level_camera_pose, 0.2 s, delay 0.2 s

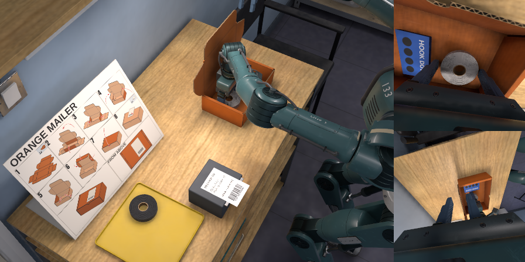R 165 915 1180, -7 96 -26, 86 -7 -51, 30. L 108 1124 960, -1 100 -1, -52 -1 -86, 92. Base. Camera 1143, 0 81 59, 100 0 0
R541729545493596474586493449030 L527781490499600499448499414092 B500500500

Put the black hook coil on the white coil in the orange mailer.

L527766489499600499448499415095
